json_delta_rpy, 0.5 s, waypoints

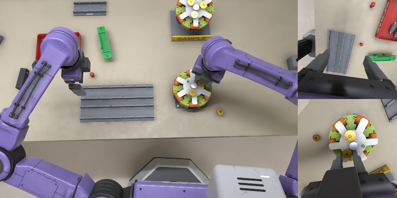R 477 -44 99, 0 0 -100, 38 92 0, 32. L 437 362 177, 0 0 -100, 100 8 0, 94. Base. Camera 142 132 963, 29 1 -96, 5 -100 0

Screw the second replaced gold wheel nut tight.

{"right": {"position": {"x": -3.8, "y": -5.1, "z": -0.6}, "rotation": {"roll": 0.0, "pitch": 0.1, "yaw": -35.1}, "grip": 0.22}, "left": {"position": {"x": -0.2, "y": -0.1, "z": 0.1}}, "base": {"forward": 0.1, "left": 0.0, "turn_left": 0.0}}
